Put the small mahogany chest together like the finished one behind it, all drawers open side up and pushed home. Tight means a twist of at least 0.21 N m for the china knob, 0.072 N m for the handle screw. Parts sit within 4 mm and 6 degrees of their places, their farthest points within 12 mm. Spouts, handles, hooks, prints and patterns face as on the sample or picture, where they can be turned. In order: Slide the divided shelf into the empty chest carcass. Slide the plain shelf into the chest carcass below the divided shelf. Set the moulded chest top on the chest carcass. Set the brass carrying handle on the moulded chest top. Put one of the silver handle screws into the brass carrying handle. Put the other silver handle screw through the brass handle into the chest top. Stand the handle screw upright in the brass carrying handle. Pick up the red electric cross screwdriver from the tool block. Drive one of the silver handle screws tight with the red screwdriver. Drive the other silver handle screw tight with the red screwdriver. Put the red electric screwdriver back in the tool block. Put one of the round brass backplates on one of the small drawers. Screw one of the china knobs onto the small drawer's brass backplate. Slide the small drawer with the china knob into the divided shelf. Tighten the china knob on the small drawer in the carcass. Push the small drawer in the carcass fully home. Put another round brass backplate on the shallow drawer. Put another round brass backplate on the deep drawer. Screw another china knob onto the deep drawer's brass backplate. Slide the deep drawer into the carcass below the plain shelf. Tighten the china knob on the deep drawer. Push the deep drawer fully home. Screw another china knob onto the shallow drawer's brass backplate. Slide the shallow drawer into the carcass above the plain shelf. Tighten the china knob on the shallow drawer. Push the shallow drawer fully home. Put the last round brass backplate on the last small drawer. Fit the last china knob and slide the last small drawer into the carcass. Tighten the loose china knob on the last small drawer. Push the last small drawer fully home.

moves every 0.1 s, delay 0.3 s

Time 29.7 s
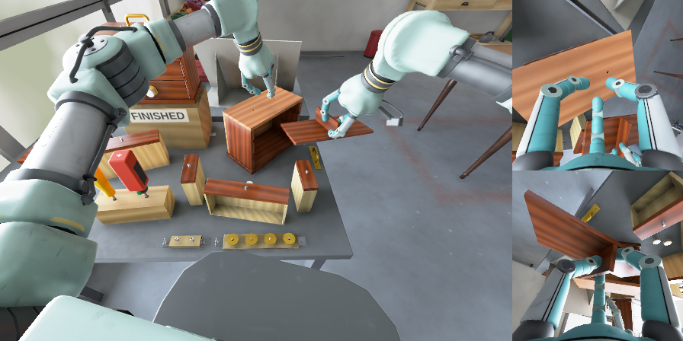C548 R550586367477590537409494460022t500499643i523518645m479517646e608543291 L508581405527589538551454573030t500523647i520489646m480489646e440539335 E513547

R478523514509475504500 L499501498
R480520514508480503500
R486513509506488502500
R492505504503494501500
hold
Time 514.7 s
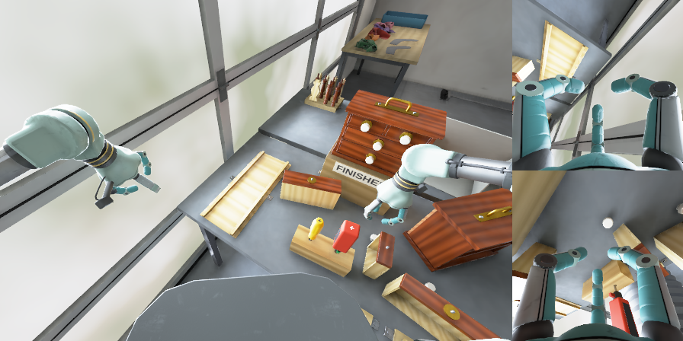C547 R602659335493599492479491403037t500474646i522513646m477513646e631563284 L424613340512595529415525454043t500530632i526486632m475485632e367572275 E496547

hold
hold
R500499499
hold
hold
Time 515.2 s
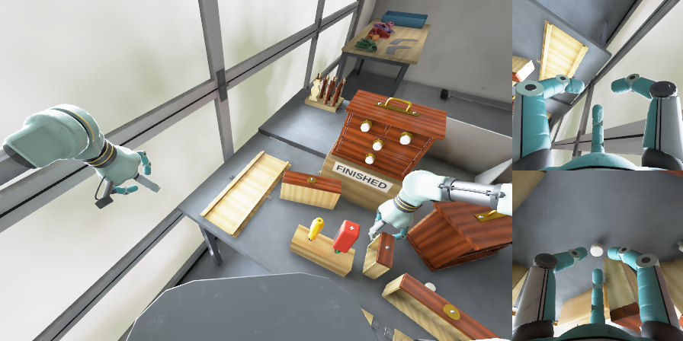C547 R606670331493599492487491401037t500474646i522513646m477513646e630569283 L424613340512595529415525454043t500530632i526486632m475485632e367572275 E496547

hold
R499508499
R498517498
R497523498
R497521498
R498513498
R499506498
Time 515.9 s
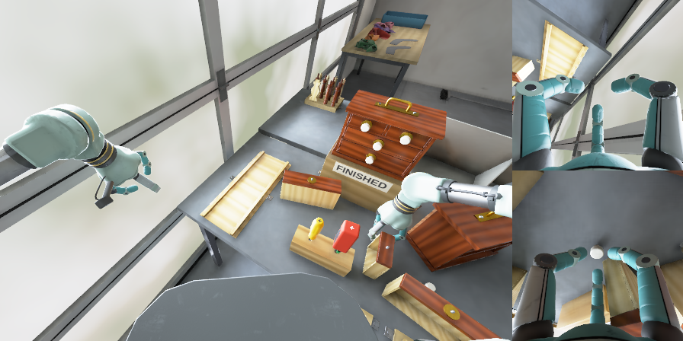C547 R606674331493599492487491401037t500474646i522513646m477513646e629572285 L424613340512595529415525454043t500530632i526486632m475485632e367572275 E496547

hold
hold
hold
Rt500508500i493496500m507496500
Rt500511500i490494500m510494500
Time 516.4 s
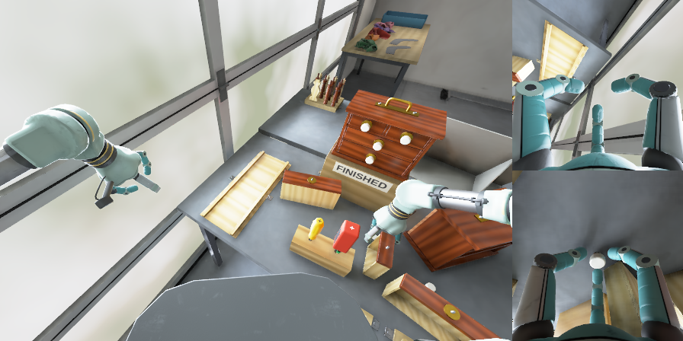C547 R606679331493599492487491401037t500474646i522513646m477513646e628574285 L424613340512595529415525454043t500530632i526486632m475485632e367572275 E496547

Rt500508500i493496500m508496500
Rt500508497i490494495m510494495
Rt500518490i477487485m523487485
Rt500527483i467481473m533481473
Rt500527482i466481472m534481472
Rt500527482
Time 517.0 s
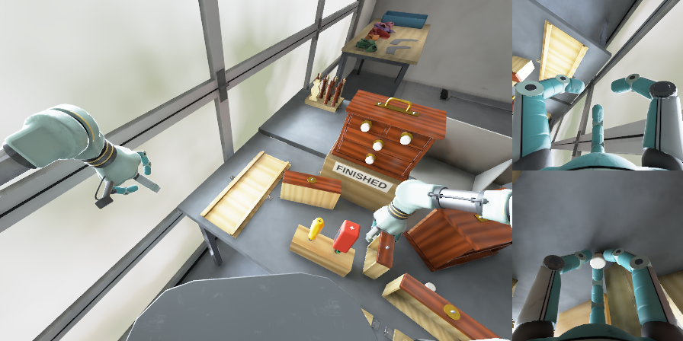C547 R606679331493599492487491401019t500483646i515509646m485509646e628574285 L424613340512595529415525454043t500530632i526486632m475485632e367572275 E496547

Rm534480472
Rt500526483
hold
hold
R499490499e500493501
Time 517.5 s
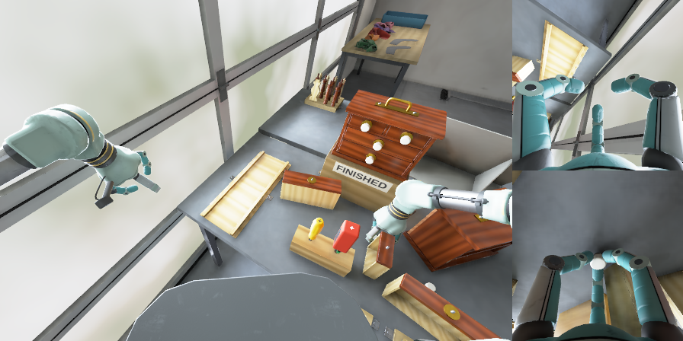C547 R606679331493599492487491401017t500485645i514509645m485509645e628574285 L424613340512595529415525454043t500530632i526486632m475485632e367572275 E496547

R499480500e502489500
R496468502500501500500e505482497
R492461506500504500500e504482499
R482454513500508500500e501480504
R472449522500512500500e495479513
R462449530500516499500e488479522
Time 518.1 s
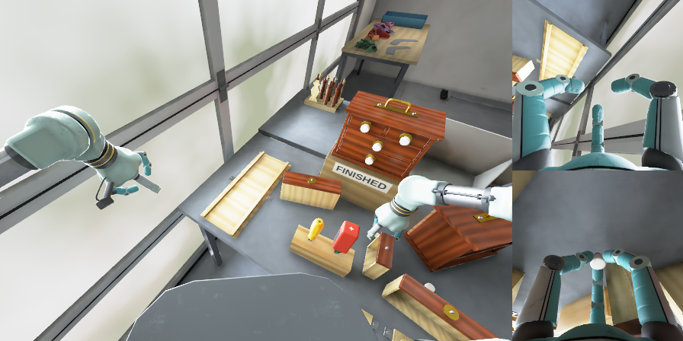C547 R605672332493599492485491401017t500485645i514509645m485509645e630569284 L424613340512595529415525454043t500530632i526486632m475485632e367572275 E496547

R457452535500518499500e481481530
R453456539500519499500e475482535
R451460540500519500500e470482538
R449464541500520500500
R448468542500521500500
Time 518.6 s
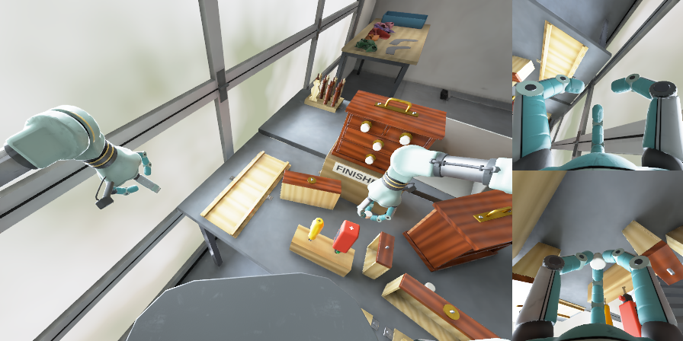C547 R591652344493600494464492407017t500485645i514509645m485509645e625561292 L424613340512595529415525454043t500530632i526486632m475485632e367572275 E496547

R447473544500522500500
R446479545500522501500
R447488543500522501500
R451496540501520501500
R461506531501517501500e454506527
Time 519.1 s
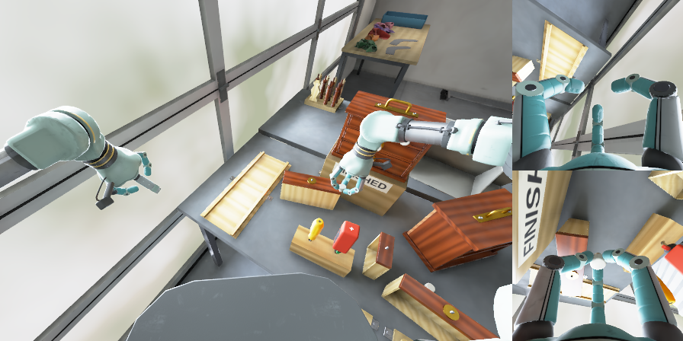C547 R569640363491600496438491422017t500485645i514509645m485509645e609555309 L424614339512595529415525454043t500530632i526486632m475485632e367572275 E496547

R472511522501513500500e463511520
R485510511e476509512
Re487507506
hold
hold
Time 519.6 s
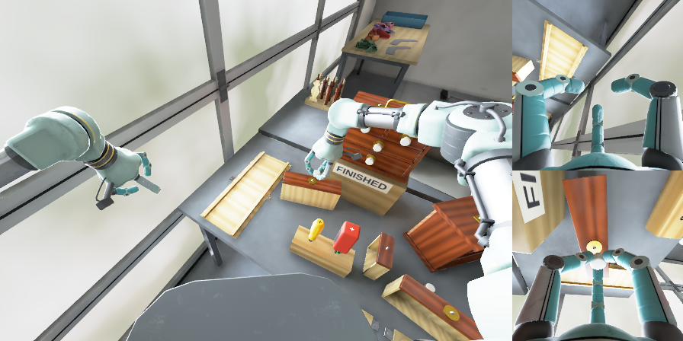C548 R553641376490599498422491439017t500485645i514509645m485509645e593557319 L424613339512595529415525454043t500530632i526486632m475485632e367572274 E496547

Rt500525484i466482472
hold
hold
hold
hold
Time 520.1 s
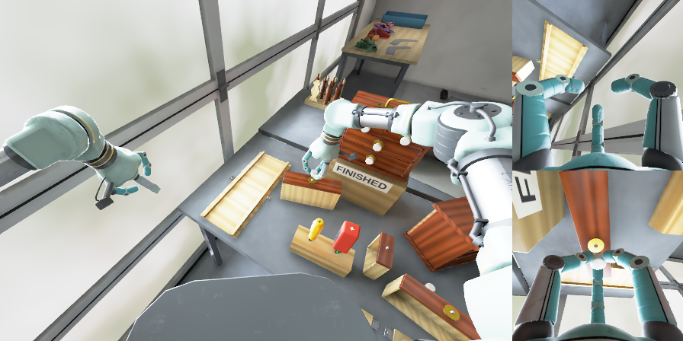C548 R553642376490599499421491439017t500485645i514509645m485509645e592557319 L424613339512595529415525454043t500530632i526486632m475485632e367572274 E496547

R502498499
hold
hold
R501499498
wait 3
R501506499
R501512499499500499500
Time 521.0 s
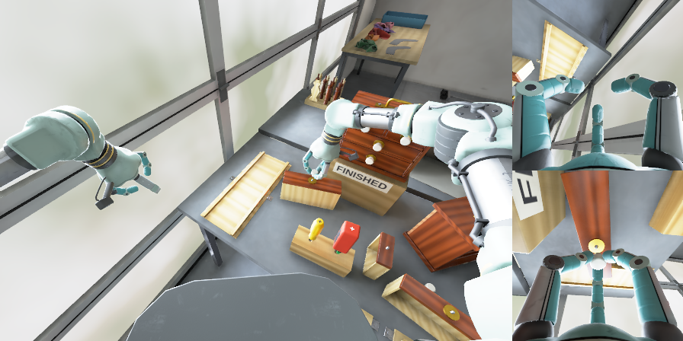C548 R553642376490599499421491439017t500485645i514509645m485509645e592557319 L424613339512595529415525454043t500530632i526486632m475485632e367572274 E496547

R501516499
R500513499
R500510499
R500507499
hold
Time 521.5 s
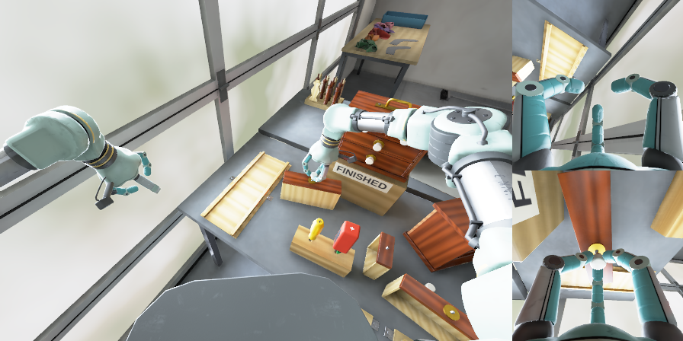C548 R554646376491600498421491439017t500485645i514509645m485509645e591560320 L424613339512595529415525454043t500530632i526486632m475485632e367572274 E496547

hold
R500501498
hold
hold
R500501497500515500500
R500500497500529500500
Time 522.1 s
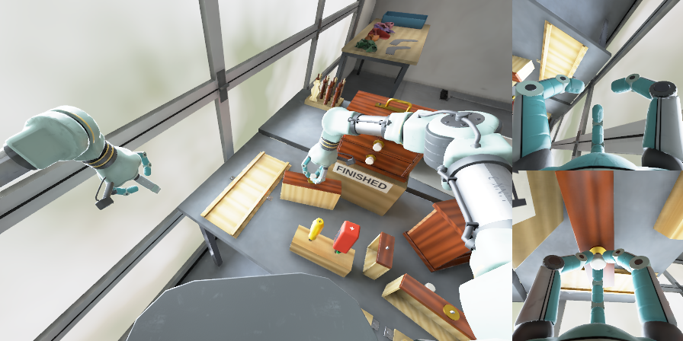C547 R554648377491600498421492439017t500485645i514509645m485509645e590561320 L424613339512595529415525454043t500530632i526486632m475485632e367572275 E496547

R500500497500541500500e500490500
R500500497500545500500
R500499496500546500500
R500499496499546500500
R500499497499546500500e497496501
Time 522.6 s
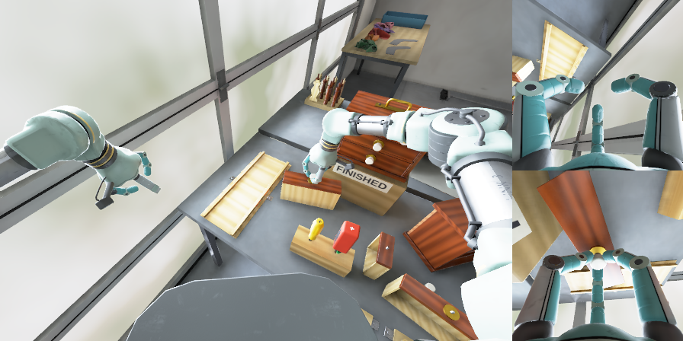C547 R554648377491600502404492472017t500485645i514509645m485509645e591558320 L424613339512595529415525454043t500530632i526486632m475485632e367572275 E496547

R499499498500543500500
R500498498500531500500
hold
R500498498
Rm534480471
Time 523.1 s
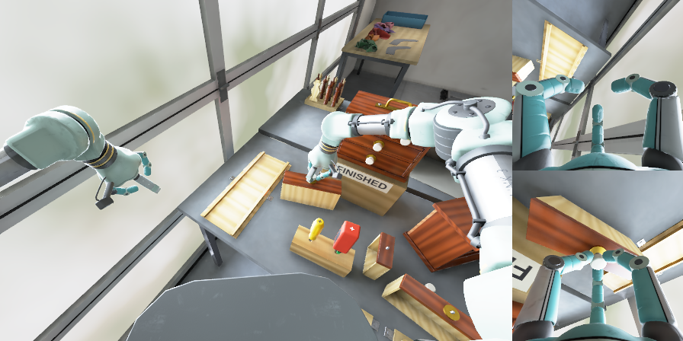C548 R553648376494600506407492536017t500485645i514509645m485509645e591555320 L424614339512595529415525454043t500530632i526486632m475485632e367572274 E496547

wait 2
Rt500513493i481490488m520488488
Rt500499500i499500500m501500500
Rt500499500i501501500m499501500
Rt500498500i502501500m498501500
Rt500498500i502501500m498501500
hold
Ri501501500
hold
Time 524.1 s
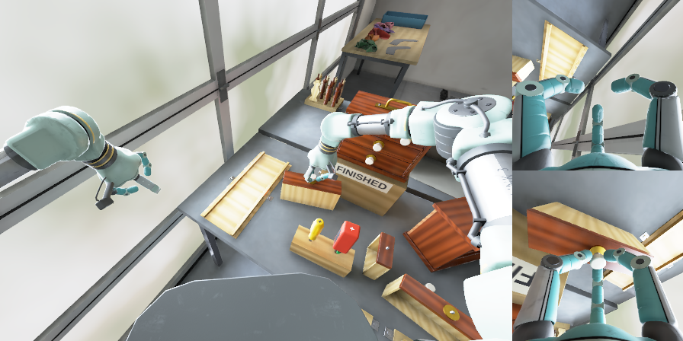C548 R553648376494600506408492538023t500481645i517510646m482510646e591555320 L424614339512595529415525454043t500530632i526486632m475485632e367572274 E496547

Rt500499500i501501500
Rt500498500i502501500m499501500
R500499499498500498500t500497501i503501501
R499498501495500495500t500497501m498501500
R499497502494488494500e481515508
R499497501496466495500
R500498499498445498500
R501499498500433499500
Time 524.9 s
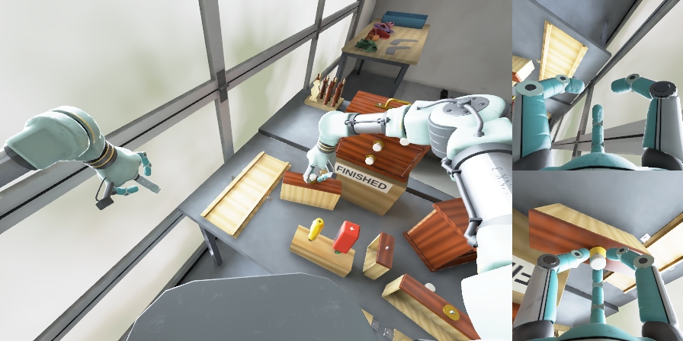C547 R553648376498600502407497536031t500477646i520512647m480512646e587555322 L424614339512595529415525454043t500530632i526486632m475485632e367572275 E496547

R502499498500429500500e501516499
R501499498501428500500
R501499499500428500500
R500498499501429500500e499512500
R501498499500441500500
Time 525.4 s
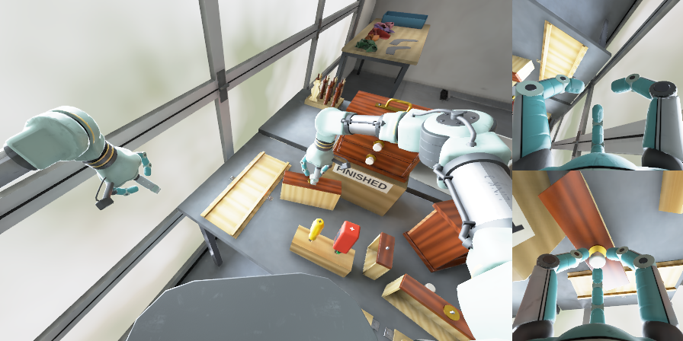C547 R553647376500600500419499441031t500477646i520512647m479512646e588562321 L424613339512595529415525454043t500530632i526486632m475485632e367572275 E496547

R501498499500463500500
hold
R500499498
hold
hold
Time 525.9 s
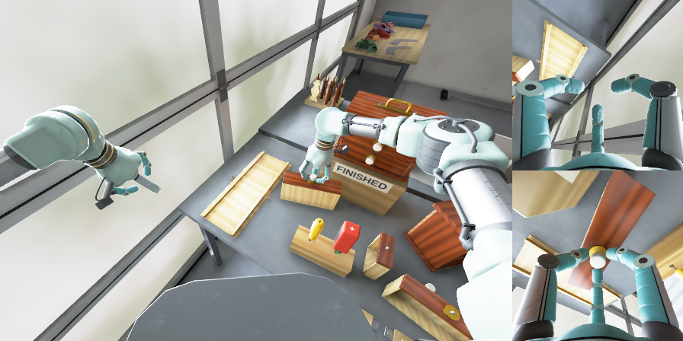C548 R553648376500600499469499405031t500477646i520512647m479512646e589565320 L424613339512595529415525454043t500530632i526486632m475485632e367572274 E496547

Rt500504500i496498500m503498500
Rt500505500i495497500m508495500
Rt500505500i495497500m504498500
Rt500505500i495497500m504498500
Rt500505498i492495496m507496497
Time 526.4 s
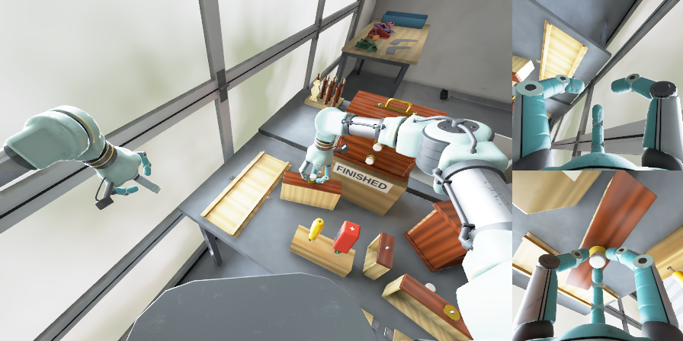C548 R553648376500600499470499405023t500480646i517510647m483509647e589565320 L424613339512595529415525454043t500530632i526486632m475485632e367572274 E496547

Rt500517491i477487485m523487486
Rt500527482i466480471m534481472
Rt500527482i466480471
Rt500521488i472484479m527485480
Rt500519489i474485481m525486482
Rt500520489i473484480m526485481
R501499499
R501499499501503500500t500521488i472484479m527485480
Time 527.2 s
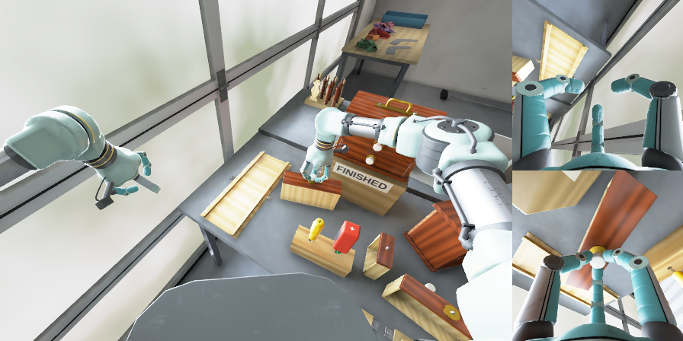C548 R553648376500600499470499405017t500483645i515509646m486508646e589565320 L424613339512595529415525454043t500530632i526486632m475485632e367572274 E496547

R501500499501519500500
R501501498500538500500
R501501498500553500500
R501502498500555500500e493495504
R501502498500540500500t500524486i469482476m530483477
R501502498500522500500t500527483i466480471m533481472
Rt500529480i463479467m536480468
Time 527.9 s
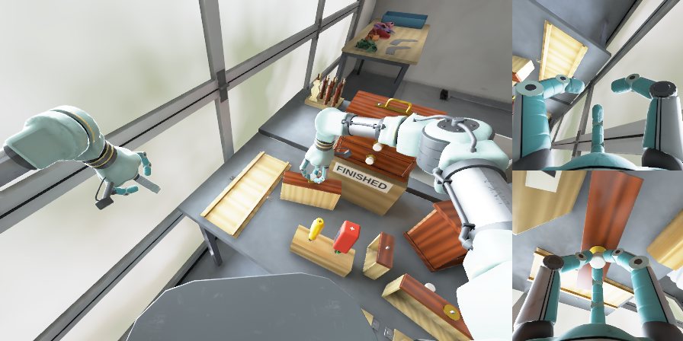C547 R553648377500600500428500431017t500483645i515509646m486508646e589564320 L424613339512595529415525454043t500530632i526486632m475485632e367572275 E496547

hold
hold
R501501498500521500500i463478466m536480467
R501501498500543500500
R501501498500561500500e491493505
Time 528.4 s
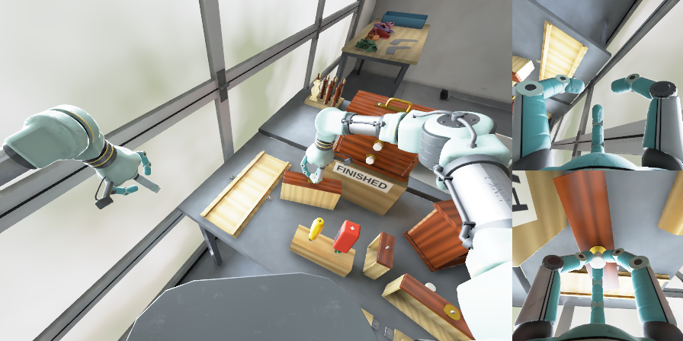C547 R553648377500600500415500447017t500484645i514509646m486508645e589562321 L424613339512595529415525454043t500530632i526486632m475485632e367572275 E496547

R501501498499566500500
R501501497499567500500
R501501497500567500500e491490504
R501501497500568500500
R500501497500568500500e492497504
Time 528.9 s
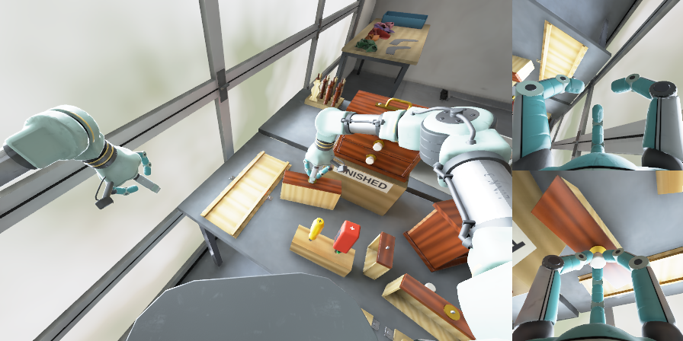C547 R553648377500600500400500510016t500484645i515509646m486508645e587559322 L424613339512595529415525454043t500530632i526486632m475485632e367572275 E496547

R500501498499568500500e495505502
R500501498499567500500
R500501498499567500500e497507501 Le502501503
R500501498499567500500
R500501498500568500500e497507502
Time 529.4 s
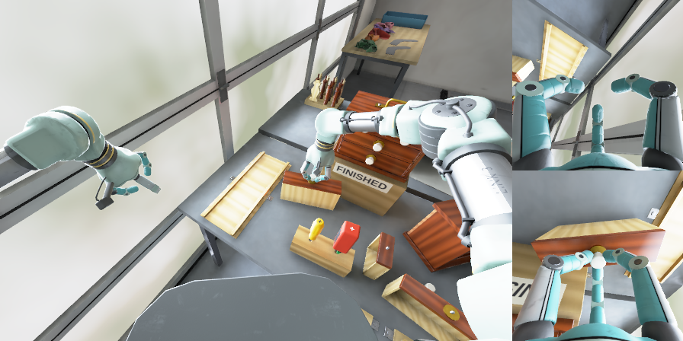C547 R553648376499600500452500588016t500484645i515508646m486508645e586556322 L424613339512595529415525454043t500530632i526486632m475485632e367572275 E496547

R500501498500568500500
R500501498500568500500e498506501
R500501498499567500500
R500501499499567500500e495506502
R500501499499567500500
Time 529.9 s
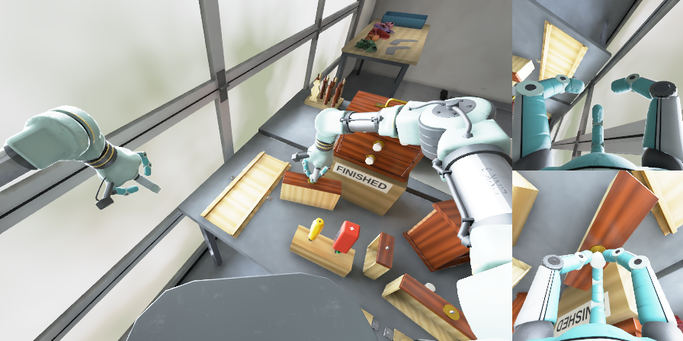C547 R553648376499600500555500584016t500484645i515508646m486508645e586556322 L424614339512595529415525454043t500530632i526486632m475485632e367572275 E496547

R500501499499568500500
R500501498500564500500
R500500498500546500500
R500499498500525500500
R500499499
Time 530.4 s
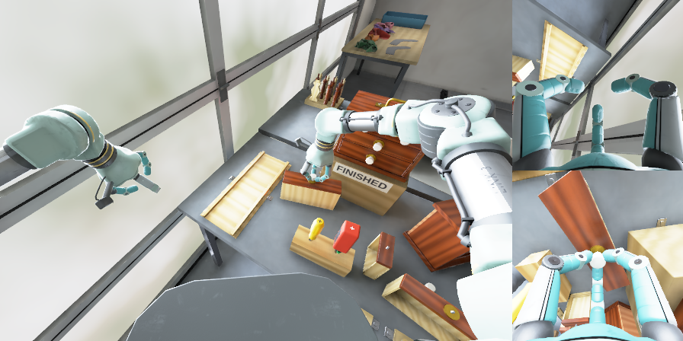C547 R553648377499600500600501503016t500484645i515508646m486508645e585555323 L424613340512595529415525454043t500530632i526486632m475485632e367572275 E496547

hold
hold
hold
hold
Rt500516492i478488486m521489487
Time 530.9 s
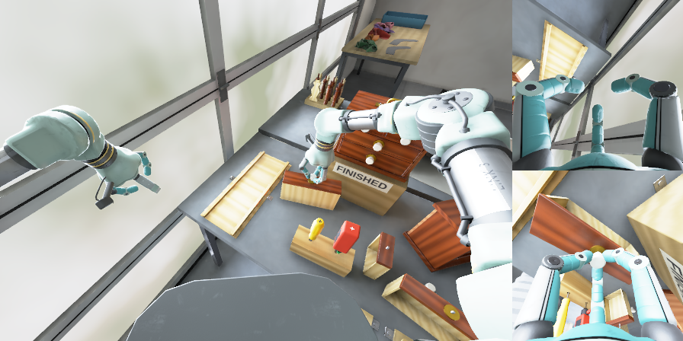C547 R553648376500600500598500481016t500484645i515508646m486508645e584553323 L424613339512595529415525454043t500530632i526486632m475485632e367572275 E496547

Rt500499500i499500500m501500500
Rt500498500i501500500m499500500
Rt500498500i502501500m498501500
Rt500497500i502501500m498501500
hold
Rt500499500
Rm500500499
hold
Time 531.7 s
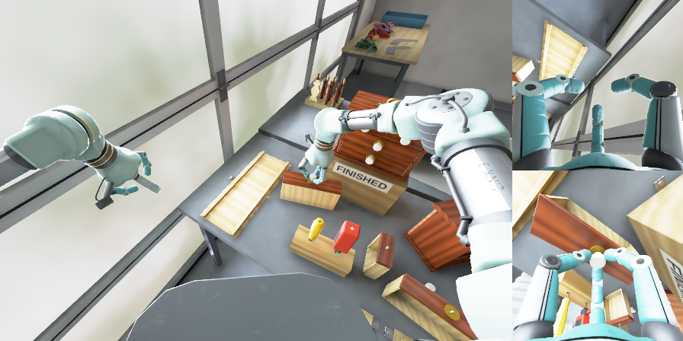C548 R553648376499600500598500481024t500480645i517510646m483510646e584554323 L424613339512595529415525454043t500530632i526486632m475485632e367572275 E496547

R502498499t500501500
R502497499501488500500
R502498499501467500500
R501498498501447500500
R501499498500437500500
R501499499500433499500t500499500i502501500m499501501
R501499499500432499500
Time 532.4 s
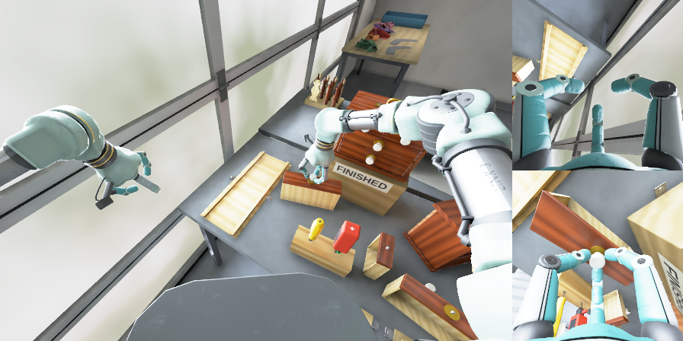C548 R553648376499600500600501501025t500480645i518511647m482510645e586555322 L424613339512595529415525454043t500530632i526486632m475485632e367572274 E496547

R501499499501432500500t500498501m498501501e501514500
R501499498500432500500t500498501
R500498498501432500500i501500500m498501501
R500498498500431500500t500498500
R500498499500431500500m499501500
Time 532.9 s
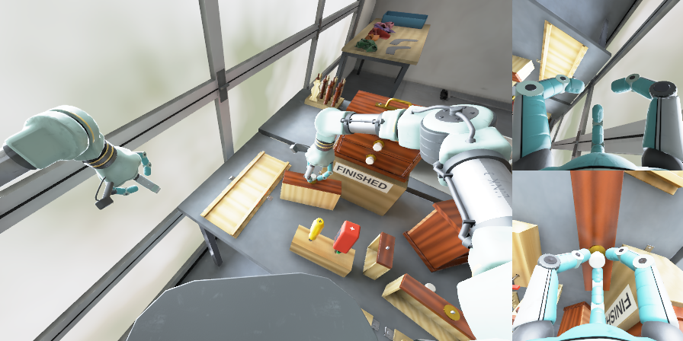C548 R553648376500600500548500588028t500478646i520512647m481511646e588560321 L424613339512595529415525454043t500530632i526486632m475485632e367572274 E496547

R501499499500432500500t500499500e498513500
R501499499501432500500
R501499499501432500500
R500499498500432500500
R500499498500432499500e496510500
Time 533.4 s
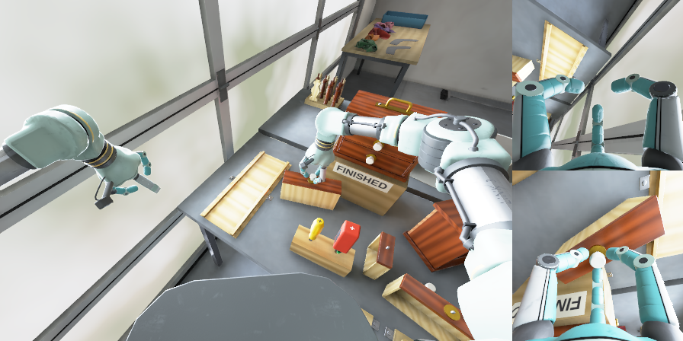C548 R553647377500600500453500588031t500476646i520512647m480512646e590565320 L424613339512595529415525454043t500530632i526486632m475485632e367572274 E496547

R500499498500432499500
R500498499501431500500
R500499499501431500500
R501499498500432500500
R501499499500444500500
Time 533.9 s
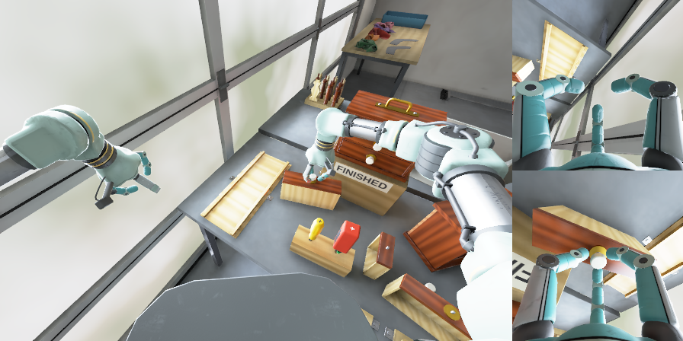C548 R553648376500600500402500519031t500476646i520512647m480512646e591569319 L424613339512595529415525454043t500530632i526486632m475485632e367572274 E496547

R501499499500465500500
hold
hold
R500498498500499500500
hold
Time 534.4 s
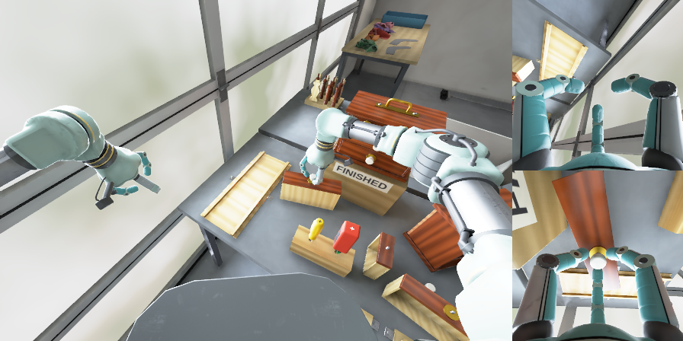C548 R553648377500600500418500443031t500476646i520512647m480512646e591572318 L424613339512595529415525454043t500530632i526486632m475485632e367572274 E496547

hold
Rt500504500i496498500m503498500
R500499498t500510500m504498500
Rt500504500i496498500m504498500
Rt500505500i495498500m504498500
Rt500499500i499500500m504498500
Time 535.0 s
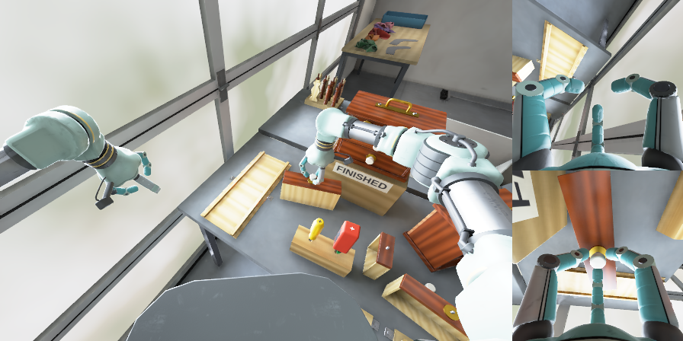C548 R553648376500600500419500442025t500480646i518510647m482511646e591572318 L424613339512595529415525454043t500530632i526486632m475485632e367572274 E496547

Rt500503498i496498498m503498498
Rt500510496i488493494m511494494
R500500498500504500500t500513494i484491491m515491491
R500500498500521500500m514492492e496496502
R500500498500542500500
R500501498500558500500t500512494i485491491m515491492
R500501499500565500500t500514493i483490490m517490490
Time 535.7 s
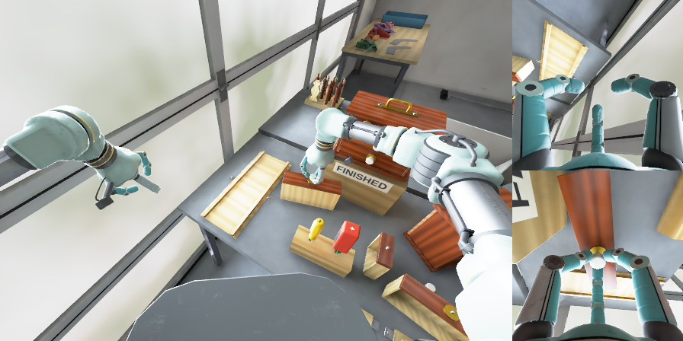C548 R553648376500600500417500444019t500483646i515509646m485509646e591572318 L424613339512595529415525454043t500530632i526486632m475485632e367572274 E496547

R500502499500567500500t500516492i481489488m519489489
R500501498500567500500i480489488m520488488
R500501498500567501500e495492504
R500501498500567501500
R500501499500567501500
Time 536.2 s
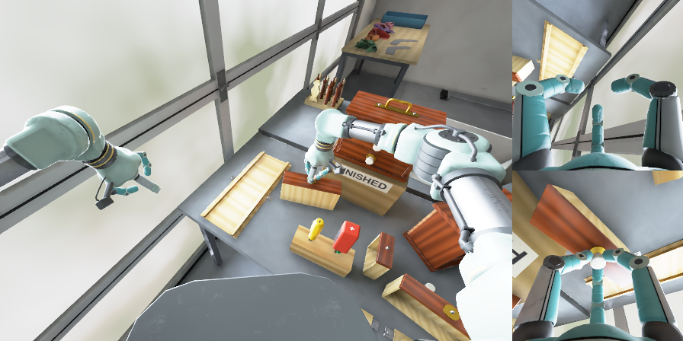C547 R553648376500600500405500533018t500484646i515508646m485509646e590569319 L424613339512595529415525454043t500530632i526486632m475485632e367572275 E496547

R500501498500567500500
R500501498500567500500
R500501498500567500500
R501501499500567501500e492492505
R501501499500567501500
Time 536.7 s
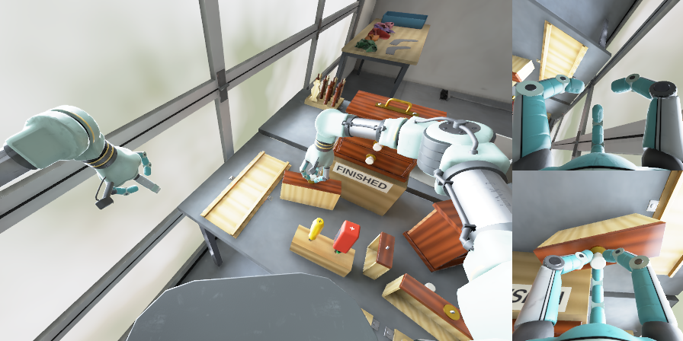C547 R553648376500600501473499596018t500484646i515508646m485509646e590564320 L424613339512595529415525454043t500530632i526486632m475485632e367572275 E496547

R501501499500567501500
R501501498500567500500
R501501498500567500500
R501501498500567500500e489490505
R501501498500566501500
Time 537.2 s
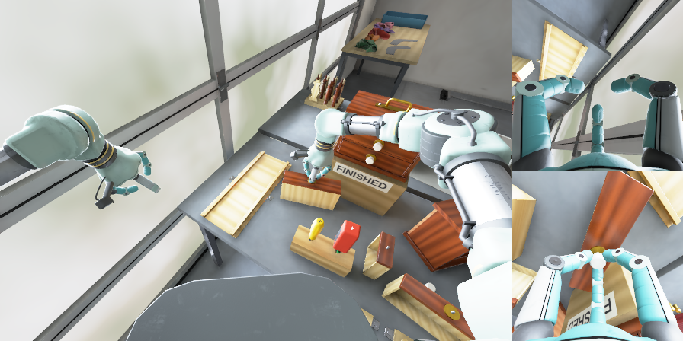C547 R553648376500600501556500583018t500484646i515508646m485509646e588560321 L424613340512595529415525454043t500530632i526486632m475485632e367572275 E496547

R501501498500563501500
R501500499500545501500
R501499498500525500500
hold
hold
